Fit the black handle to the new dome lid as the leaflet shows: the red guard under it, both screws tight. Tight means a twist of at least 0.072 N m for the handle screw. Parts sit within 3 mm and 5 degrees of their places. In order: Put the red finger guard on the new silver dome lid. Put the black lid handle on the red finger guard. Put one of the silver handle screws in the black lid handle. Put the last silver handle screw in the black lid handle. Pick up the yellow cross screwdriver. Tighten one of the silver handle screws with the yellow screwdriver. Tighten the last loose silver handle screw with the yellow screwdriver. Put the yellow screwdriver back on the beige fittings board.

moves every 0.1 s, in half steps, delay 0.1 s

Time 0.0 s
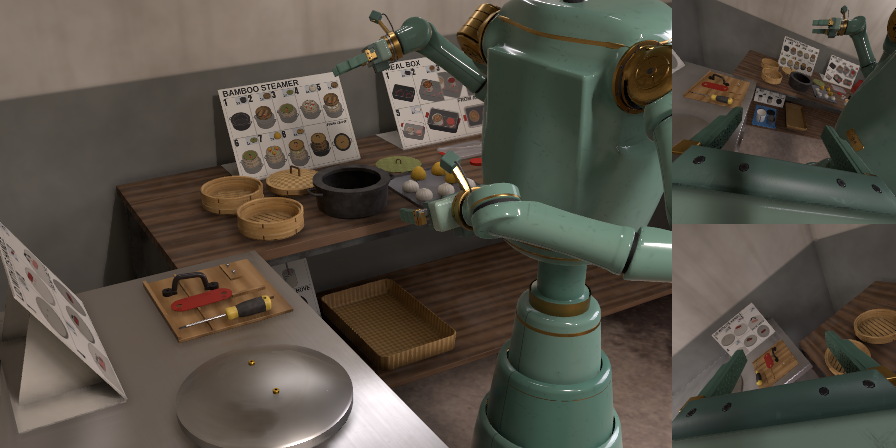C524 R496624739408533480491531595110e604645732 L537644578469532590593489536110e623637509

hold
B501500500
B505501500
B510502500
B515502500
B520503500
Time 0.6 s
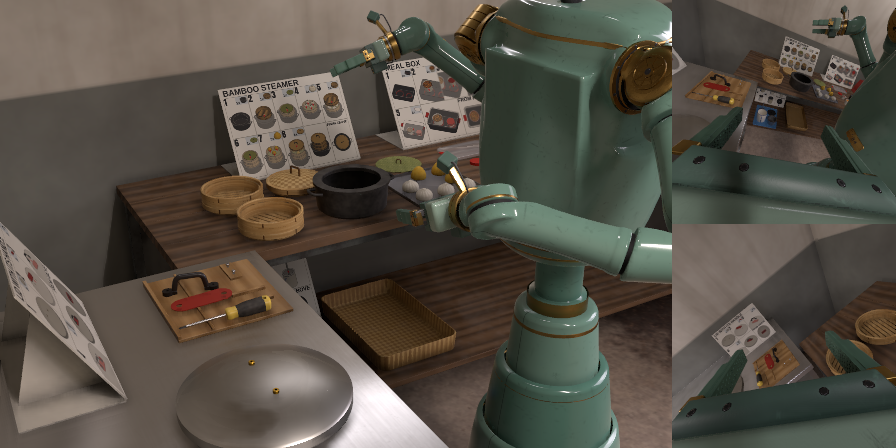C524 R494624737408533480490531595110e602645731 L535644577469532589593489536110e622637508

R498500499 L498500499 B524504500
B528505500
B531505500
B533505501
B535506501
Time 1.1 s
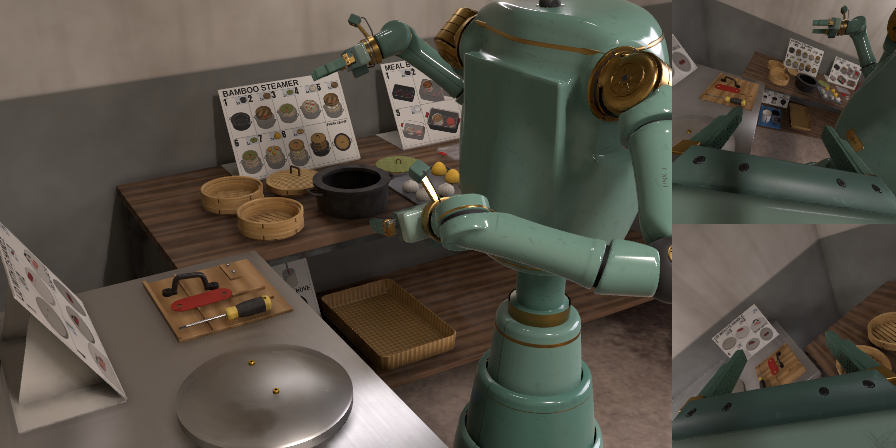C524 R482624728408533480490531595110e591645722 L523644568469532590593489536110e610637500

B536506500
B536506500
B535506500
B534505500
B532505500
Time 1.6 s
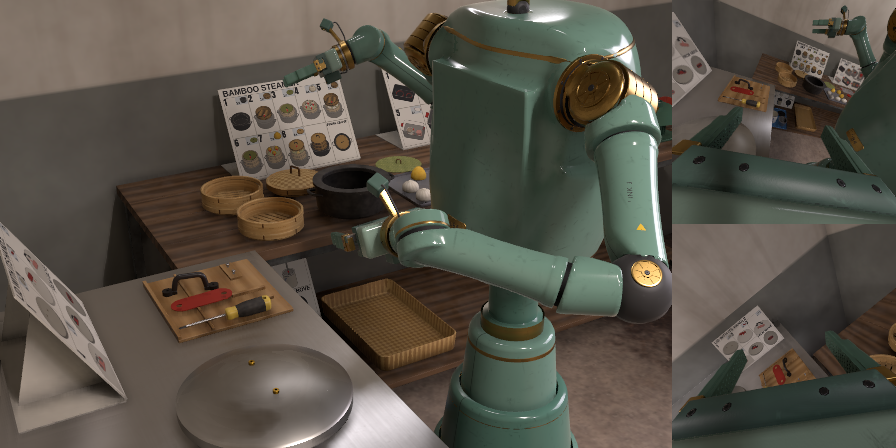C524 R465624716408533480490531595110e575645711 L507644556469532589593489536110e594637488

B529505500
B526504500
B523503501
B518503501
B513502500
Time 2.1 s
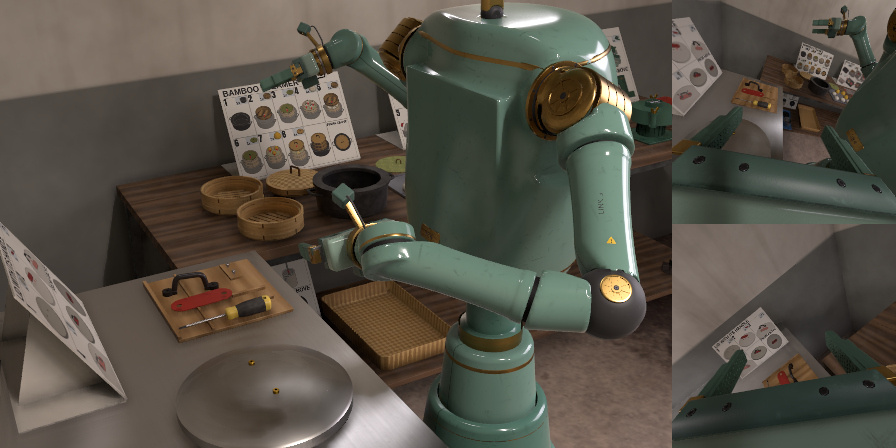C524 R453624707408533480490531595110e562645702 L495644547469532589592489536110e582637479

B507501500
hold
hold
hold
hold
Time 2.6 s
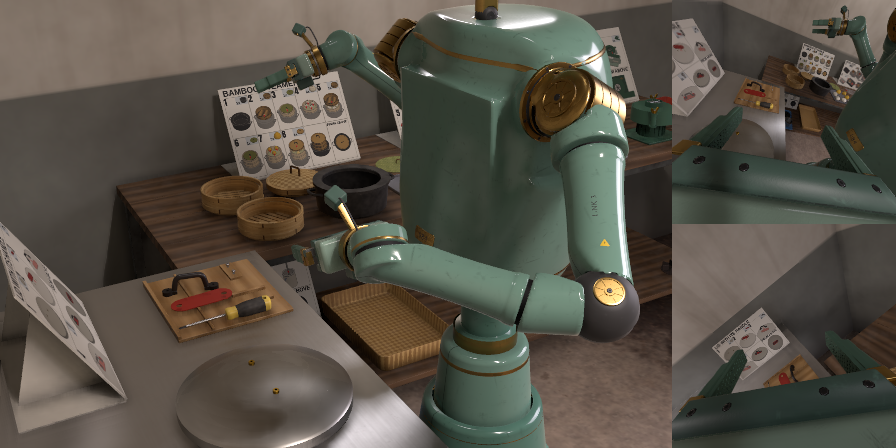C524 R451624706408533480490531595110e559645700 L493644546469532589592489536110e579637477

R499500498 L499500498
R493504490506498500500 L499502487496498499500
R486508477513496497496 L497506472492496498500
R473516457522492496500 L494510448484492498500
R459524439533488495493 L492516425474486497500
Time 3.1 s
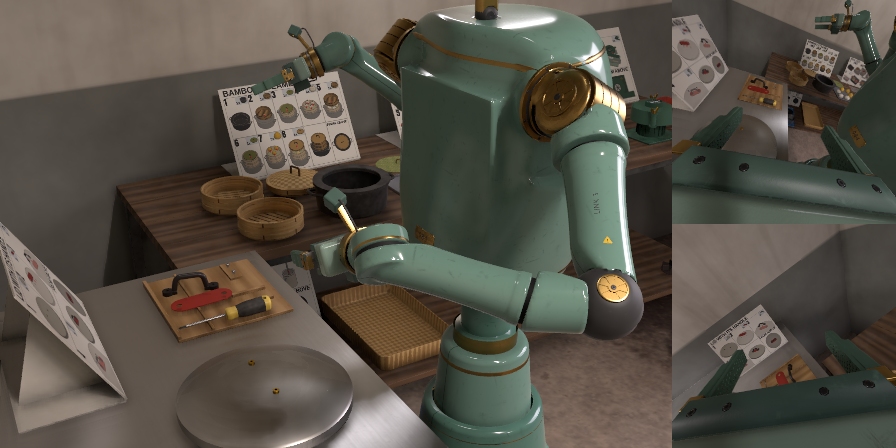C524 R449626702409536480488524596106e558644700 L492645541467536587592489539110e580636476

R445530422546484490500 L488522403464480494500
R439532414555478489496 L488526388454476493500
R436534411560474486500 L487526384446472493500
R438534412563470484496 L488526382440470491500
R440532412563466482500 L489524378439468489500
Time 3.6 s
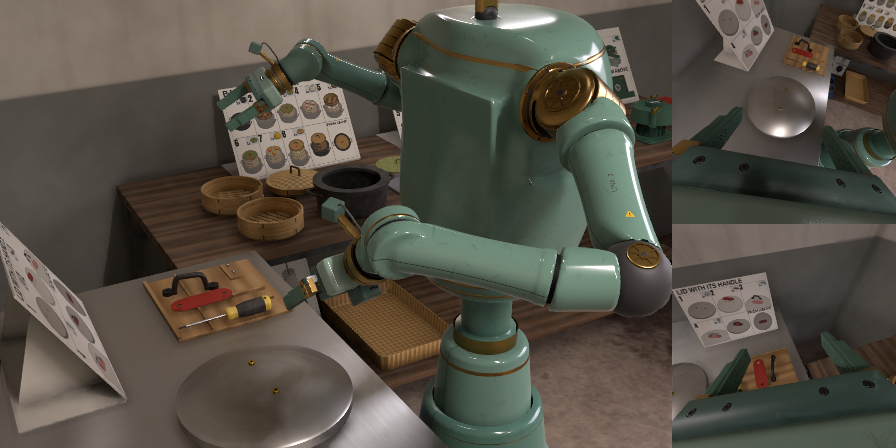C524 R433634680417553484469479593095e543635713 L489651513454569557581505559110e585623469

R443532415561462482497 L489522376441468489500
R447534414559460481500 L489520376444468491500
R453536410557456481500 L493518377450470492500
R458538405554454478500 L495516393458476492500
R462542400552452477500 L496514412468480495500
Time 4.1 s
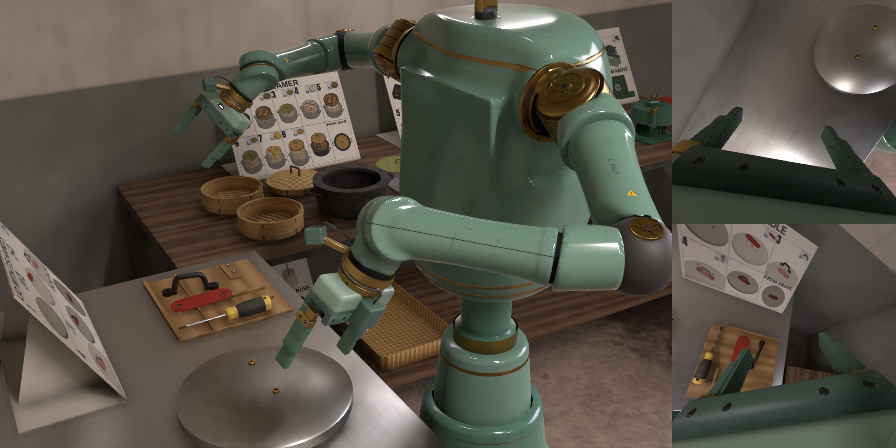C524 R418645657433574491434445551092e503606720 L487657479453588502563532570110e584614466

R466542401545454480500e359360388 L495510438480488496500
R469542402541456480503e381380362 L496506462488494497500
R472538409534460483500e409412360 L501502482
R476530423525468486495e437450378 L501502496498498499500
R482518445515478490500
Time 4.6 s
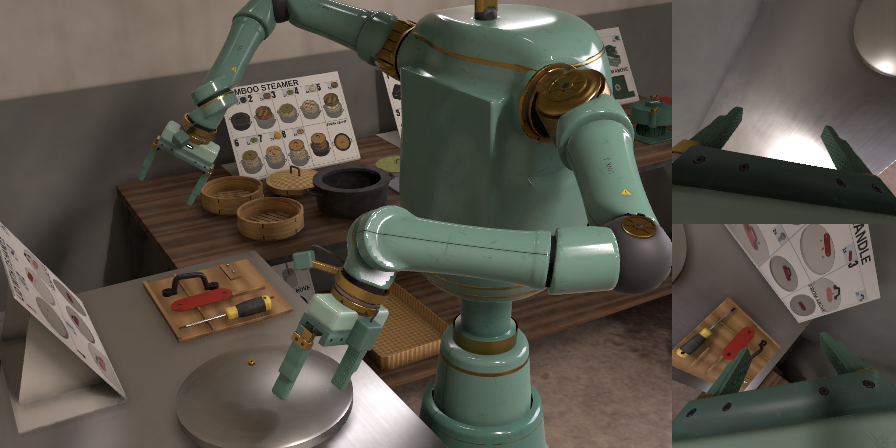C524 R409657632449586500414449498095e467572690 L486659467456589486559540570110e582613465

R487512465508486494500
R495504482
R500500494
hold
hold
hold
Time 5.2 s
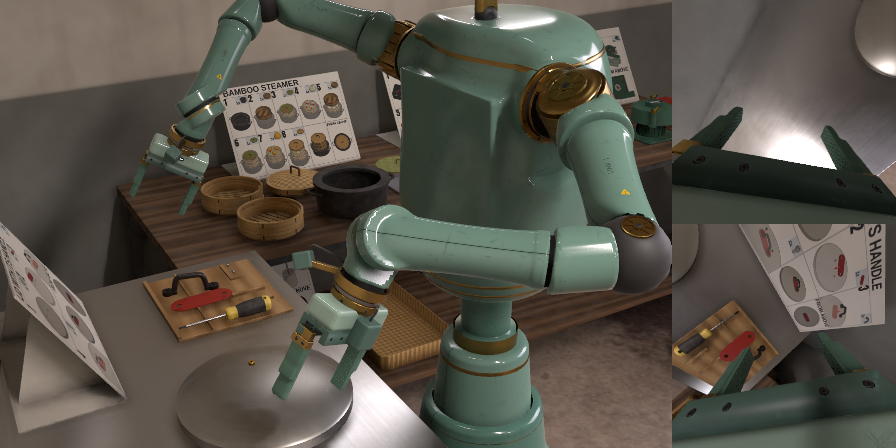C524 R407659625453588500413453488090e462569677 L486659467456589486558540570110e582613465

hold
L502498501
hold
R499498502
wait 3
R501498502
R502498507499502498500
R504500516497508495500
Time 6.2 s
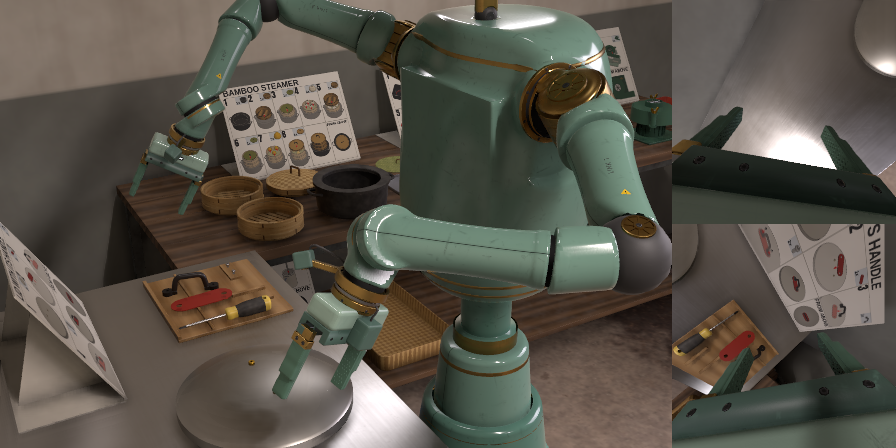C524 R407659626453588500412453488090e462569677 L486659467456589486558540570110e582613465

R506502524494514492500
R509502534490518491500
R513502541487524488500e515502533
R518504547484530483500e519502536
R523508550481534480500e524508546
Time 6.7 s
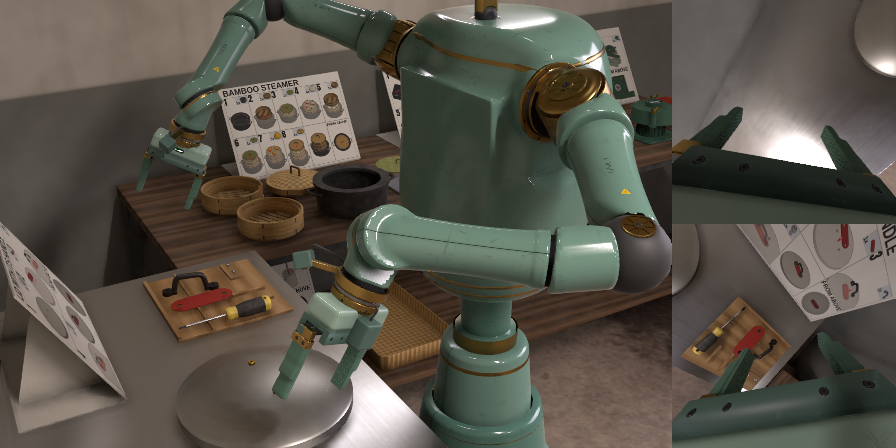C524 R409660634462592500408462508090e464570684 L486659467456588486558540570110e582613465

R530510550475538478500e530514554
R534510547470542475500e534522557
R541510539466544472500e536532558
R548512528461548468500e541536559
R553510517452550464500e546546559
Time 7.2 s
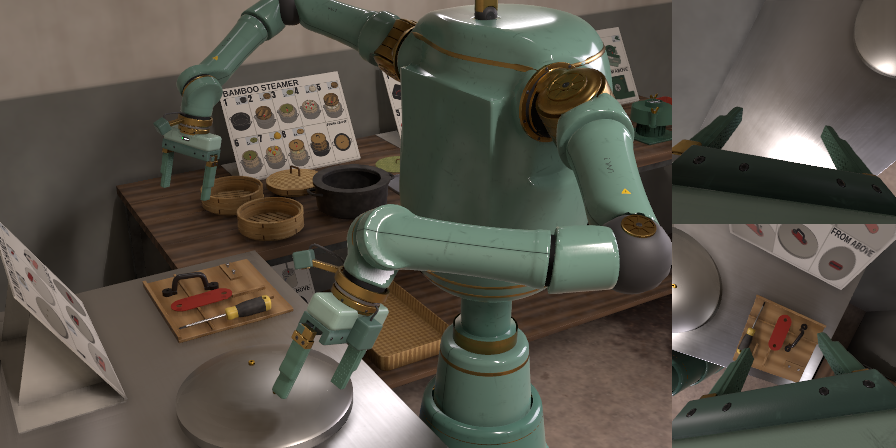C524 R419662646482597484414492550090e473575699 L486659467456588486558540570110e582613465

R551506502446548462500e549556555
R552500486441550458500e554564551
R550492470433550456500
R544480456428548455500e561586536
R536466446420546452500e557596526
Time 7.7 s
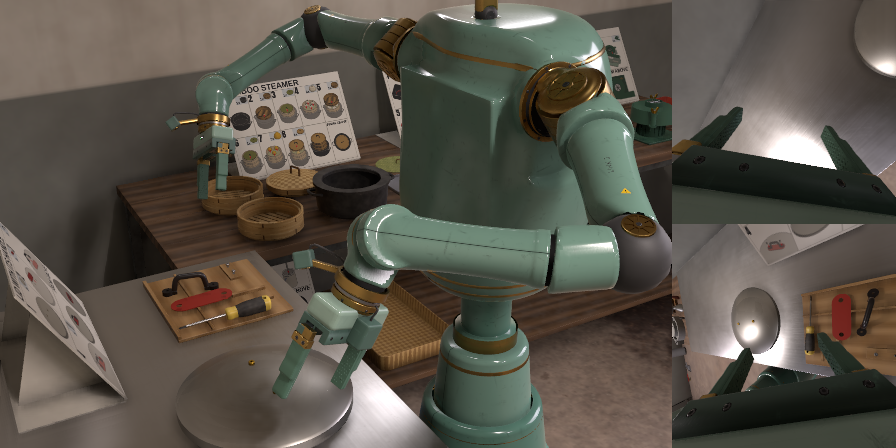C524 R433662642499578437455556570090e487592714 L486659467456589486558540570110e582613465

R523452440414542453500e554602513
R513438439408538451500e552614498
R502424442402532449500e547622480
R496410449396524450500e540624461
R491394458390516454500e532618447
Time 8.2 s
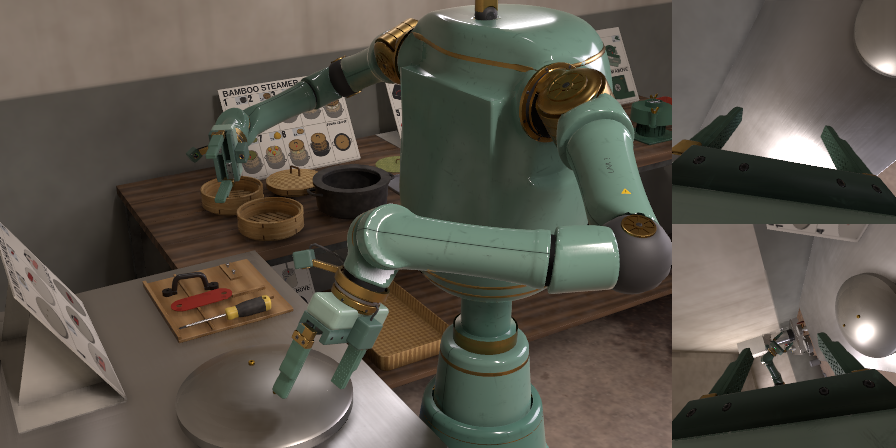C524 R437645625490505401512599503090e502621716 L486659467456589486558540570110e582613465

R491380474387508460500e521608433
R490372497382500469500e509598424
R487372523380498476500e497584416
R480384548381500481500e487570413
R470408570382502483500e479556411
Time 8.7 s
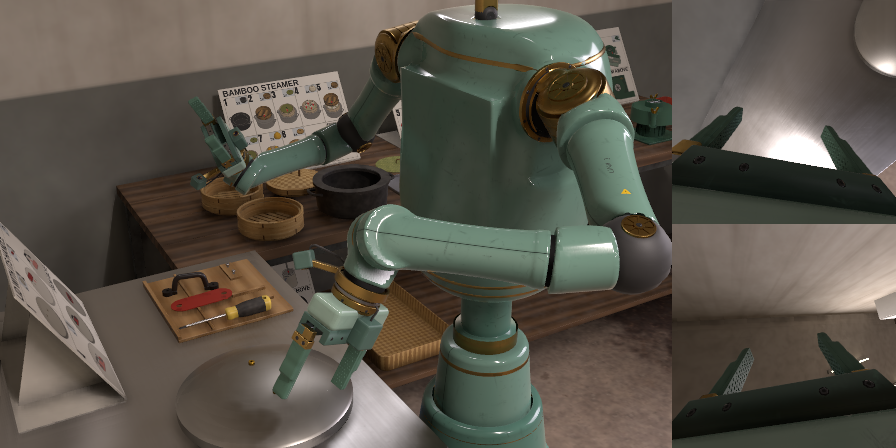C524 R433612624474419447539541418090e506648698 L486659467456589486558540570110e582613465

R459442586385508480500e473542411
R449476594392512472500e471530417
R439512591400514463500e473522428
R434544585409516456500e470512436
R433570575417516448500e472506446
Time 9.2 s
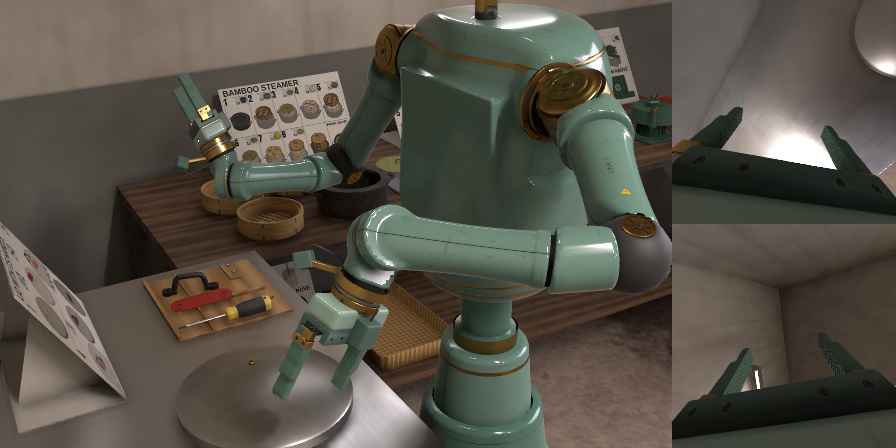C524 R418605648451423541527442423090e499659675 L486659467456589486558540570110e582613465

R437588561426514440500e473500455
R443600546433510435500e475496464
R454604529439504435500e477494471
R466604509446496435500e479492478
R476600491450490436500e480492482
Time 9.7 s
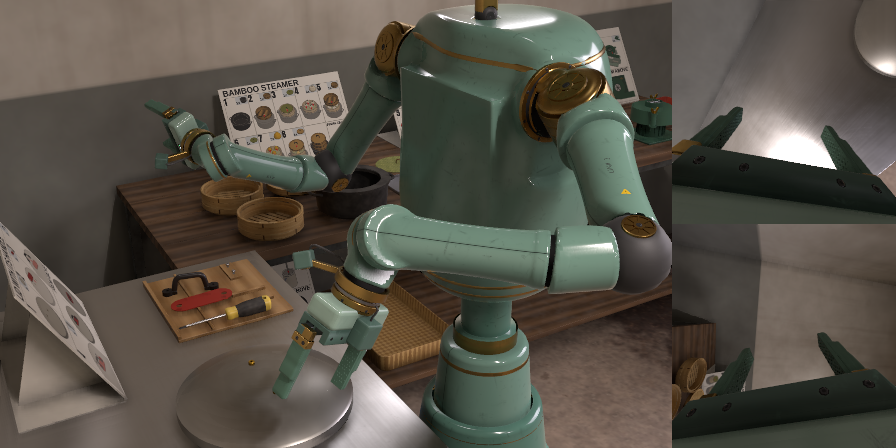C524 R403631659432498573475407474090e492659664 L486659467456589486558540570110e582613465

R485590473453484439500e480492482
R494578457458478444500e482492484
R501566446460474451500e485490487
R507554440462472456500e485492487
R512538437467470462500e485492487
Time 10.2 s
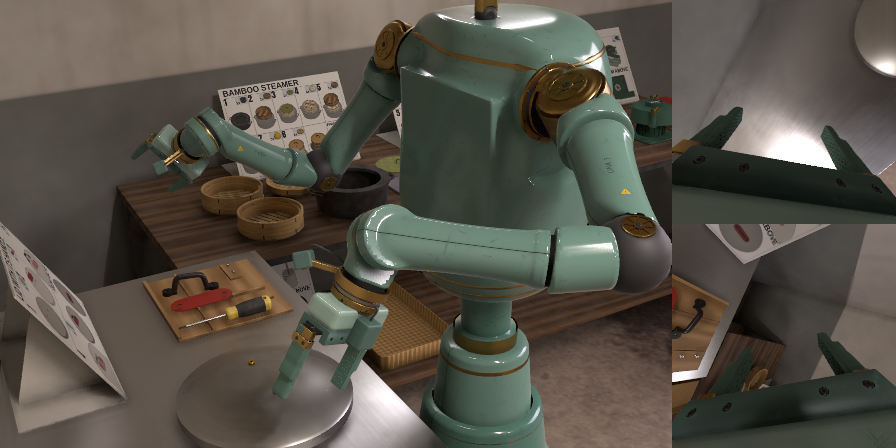C524 R400653648435559548431427498090e487656659 L486659467456589486558540570110e582613465

R516528436470470467500e488492490
R517518440473472472500
R517512447475474476500
R517506455478476481500
R515502463483480485500
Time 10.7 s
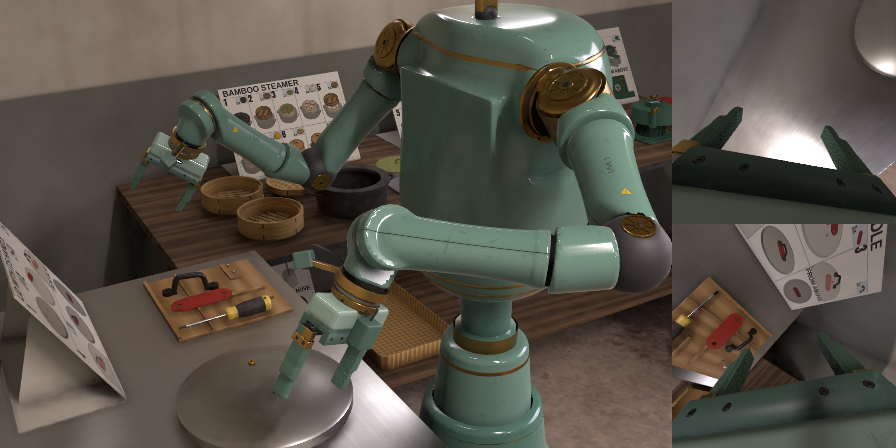C524 R405659632447584513415448492090e484654656 L486659467456589486558540570110e582613465

R513500470486486490500
R507498481491490493500
R505498491495494496500
R503498497
hold
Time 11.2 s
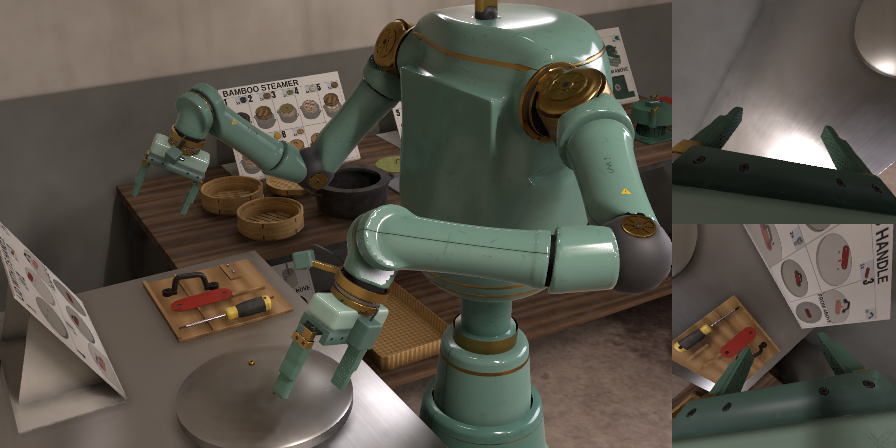C524 R407659625453588500412453487090e483654655 L486659467456589486558540570110e582613465

hold
R493494510505504504494
R485488523512510510485
R478478540520520516500
R473466553526528524495
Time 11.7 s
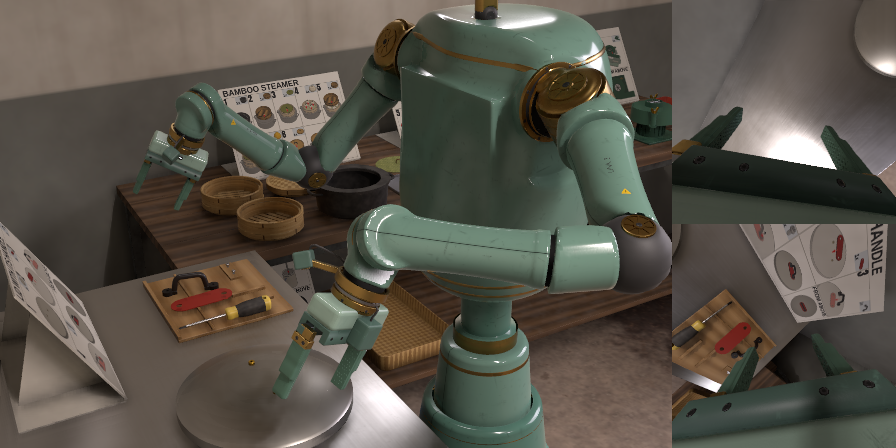C524 R405657629449586508414450489075e482653656 L486659467456589486558540570110e582613465

R465450565533532532500
R465438571539534538500
R473426567541536541500
R479416561541534545500
R487408553541530547500
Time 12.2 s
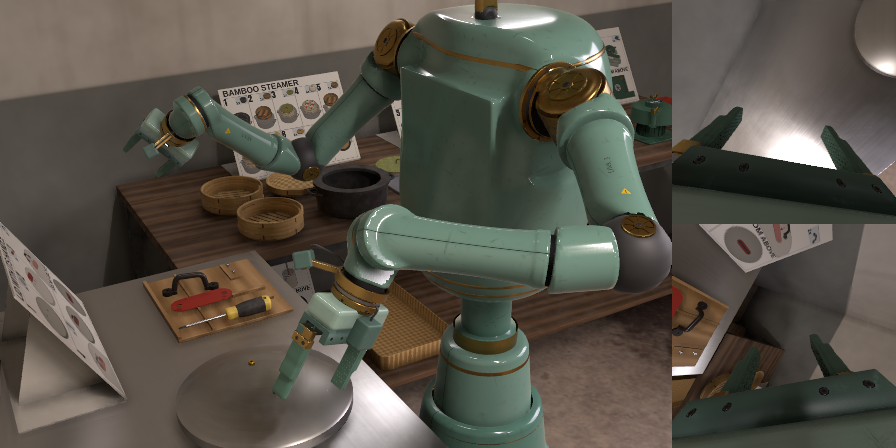C524 R396641646434555551433426494070e478650659 L486659467456589486558540570110e582613465

R496400545541528547500
R505396533542524549500
R513392520544522552500
R521390508543520554500e486484513
R528392497543516554500e485482515
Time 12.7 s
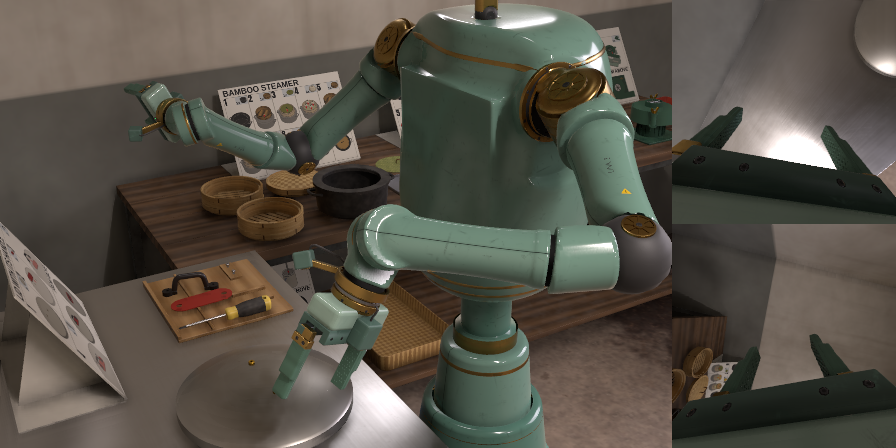C524 R396614656437499578469409474070e476646660 L486659467456589486558540570110e582613465

R537396486544512552500e490484514
R543400473544510552500e490484512
R551408460545508552500e488484511
R555418451548506551500e490484514
R561426440548504551500e490484514
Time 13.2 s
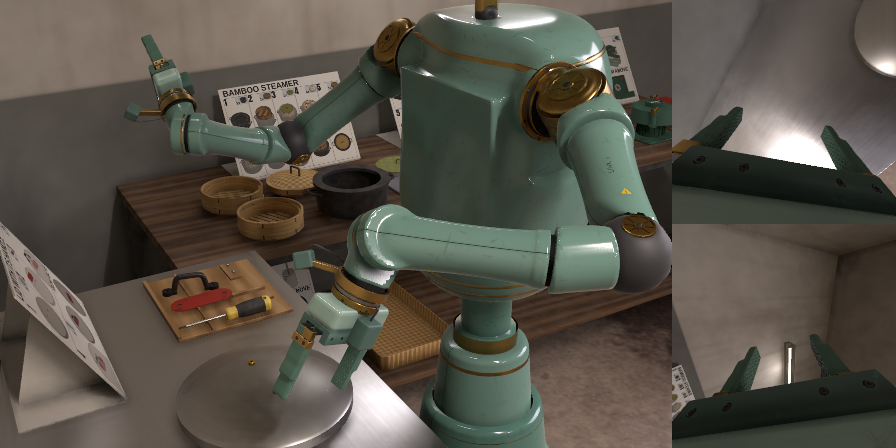C524 R408587649460442571508421440070e472642664 L486659467456589486558540570110e582613465

R563438432549502549500e488482513
R567450423551502548500e490482514
R569464418551500548500e490480514
R569480411553498546500
R567494411554496544500
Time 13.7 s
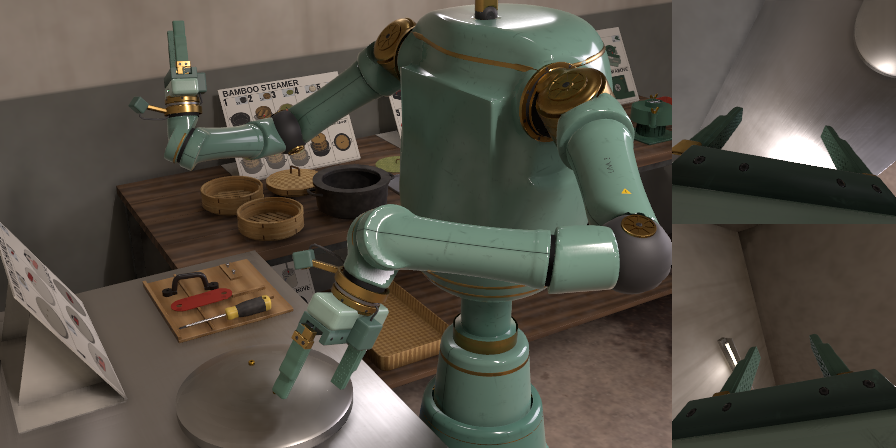C524 R426573629497406535535466413070e470637667 L486659467456589486558540570110e582613465

R567510409556496543500
R565524408557498541500e489476518
R563542410558498539500e488472520
R560556413558496537500
R554570418561496536500
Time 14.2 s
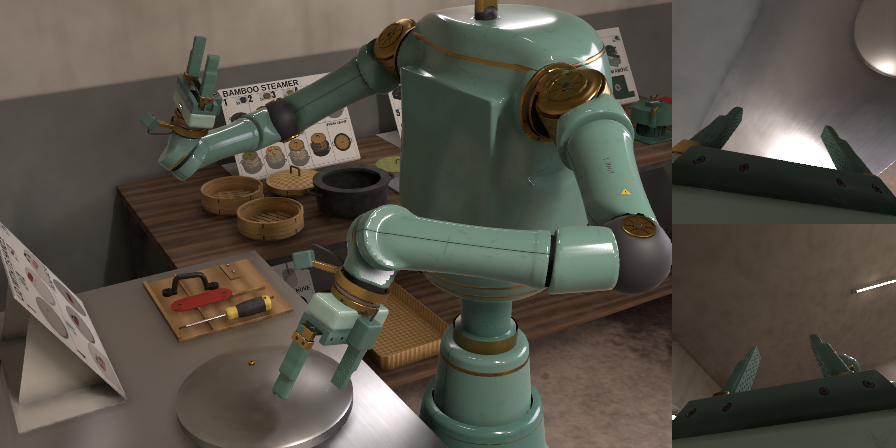C524 R444580604534407486540528413070e467632671 L486659467456589486558540570110e582613465

R548584424561498536500
R539596436561498534500
R533608443563498534500
R526616453561500534500e492470514
R516624465560502531500e492470514
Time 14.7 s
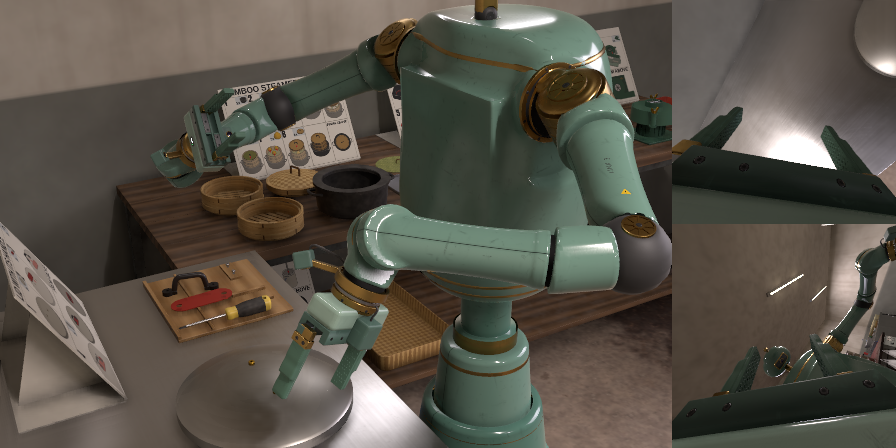C524 R456605586561444443524581446070e465626675 L486659467456589486558540570110e582613465

R508628479560504529500
R502630492560504529500
R494628507558504529500
R487628517556504528500
R480624528554506528500
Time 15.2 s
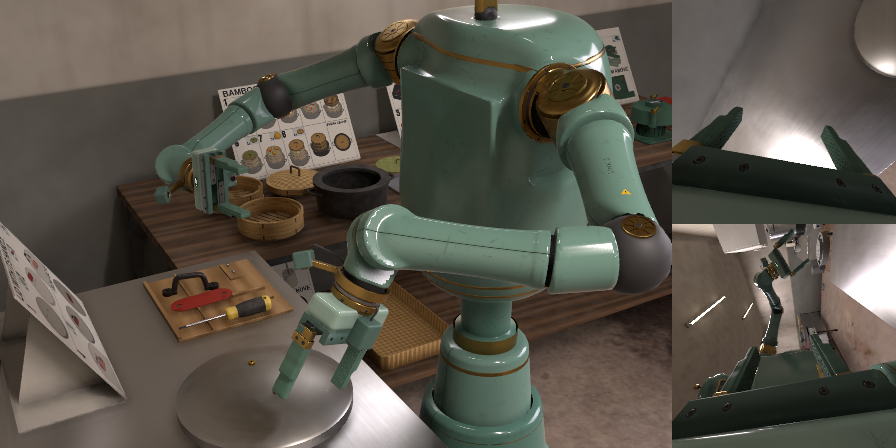C524 R457641583567500426497600497070e464620678 L486659467456589486558540570110e582613465

R475620539554506528500
R469614550553506527500
R465608559551508527500e497476510
R460602568550508529500
R456594575548508528500
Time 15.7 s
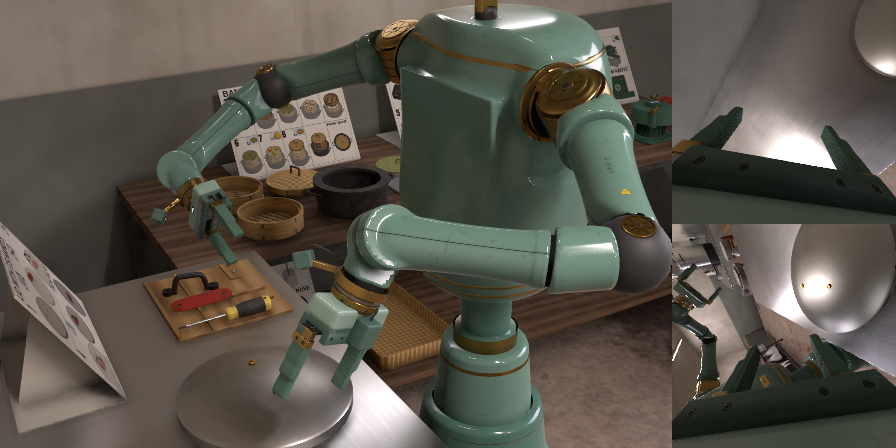C524 R448673595556552435473585545070e463616680 L486659467456588486558540570110e582613465

R452586582548508528500
R450578590546506530500
R447568593544506529500
R445562599544506529500
R443550605544506529500
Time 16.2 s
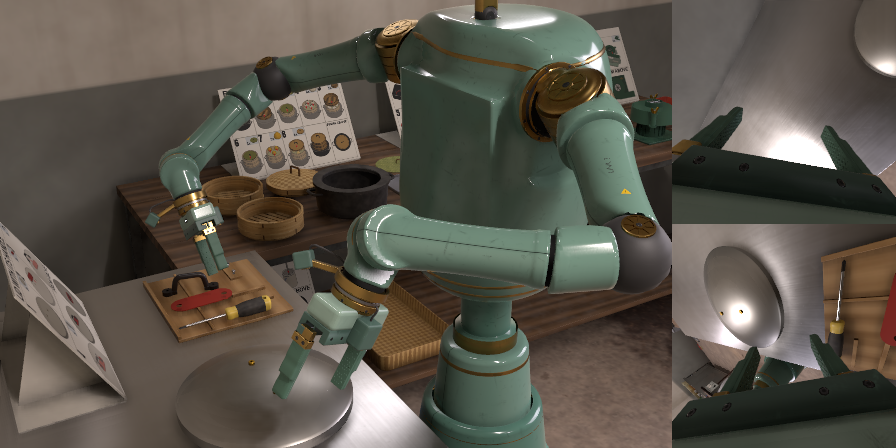C524 R434695619533586462459549576070e463612683 L486659467456589486558540570110e582613465

R443542605542506528500
R445538601539504530500
R451536592534502526500
R461536572528502520500
R474536549519502514500
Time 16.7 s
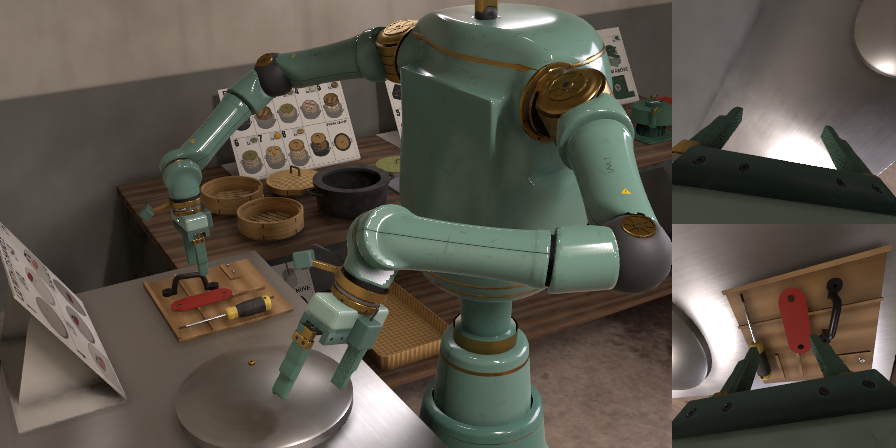C524 R419707646508600494454509589070e464610684 L486659467456589486558540570110e582613465

R487532525510500509500
R495524509
R501514502502500501500
hold
hold
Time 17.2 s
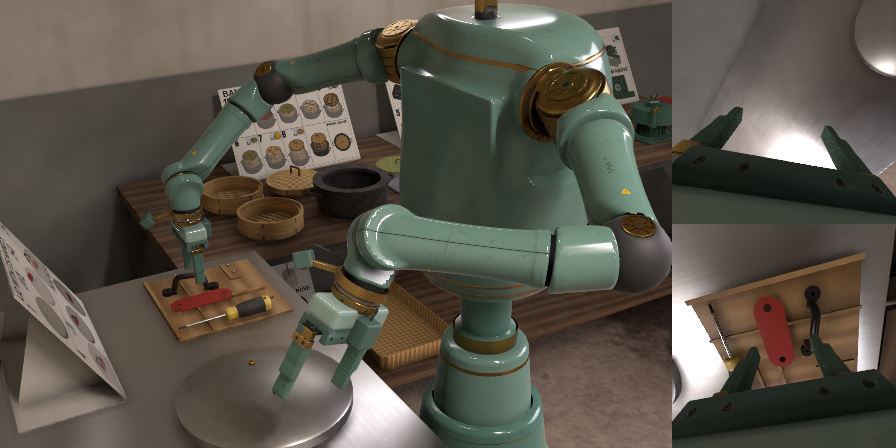C524 R416714651502600501454500589070e463614682 L486659467456589486558540570110e582613465

hold
R504510495500500500503
R508524492500500500492
R513542489
R513552489500498500497
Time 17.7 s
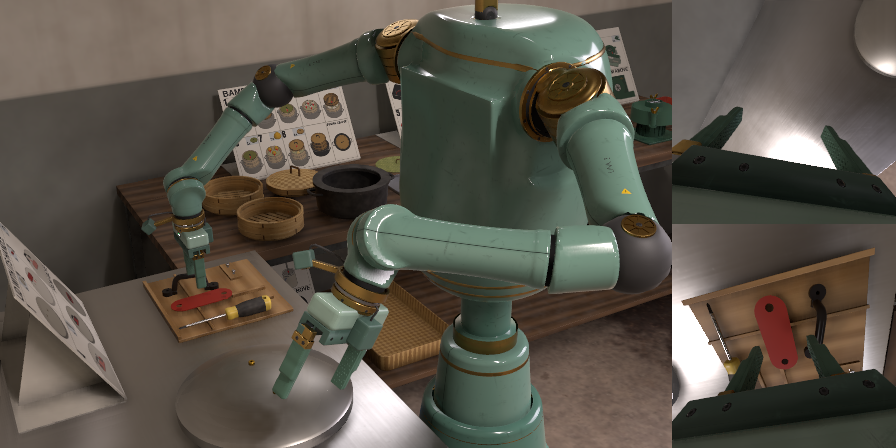C524 R417718650502600501454500589062e463615680 L486659467456589486558540570110e582613465

R510548493
R505536497
R502520499500500500500
R500510500
hold
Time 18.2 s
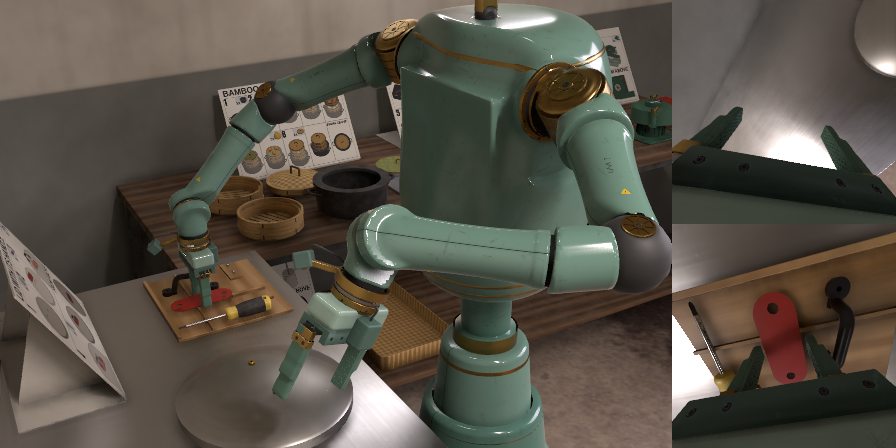C524 R419728648503600501454500589059e464623675 L486659467456589486558540570110e582613465

hold
hold
R502500501500500500497
R502500501500500500496
hold
R500498500500500500497
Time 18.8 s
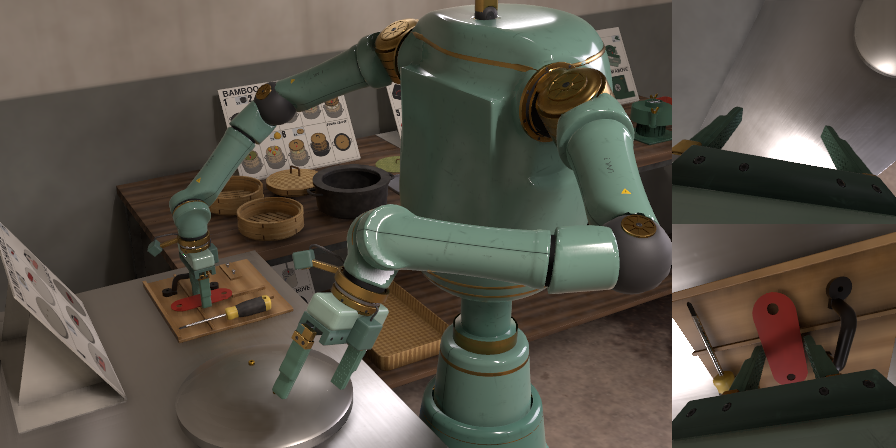C524 R419728648503600501454500589055e464623675 L486659467456589486558540570110e582613465

hold
R500500500500500500497
hold
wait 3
R502484501
R502468501
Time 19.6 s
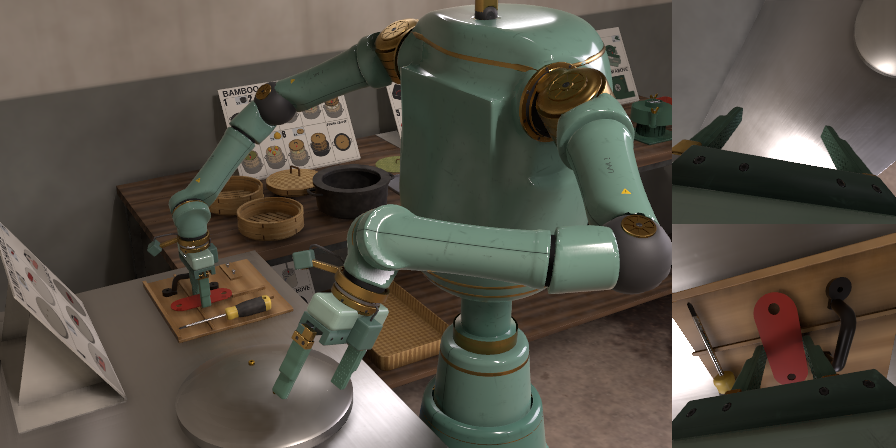C524 R419728648503600501454500589051e464623674 L486659467456589486558540570110e582613465

R500462500
R500466500
R500478500
hold
hold
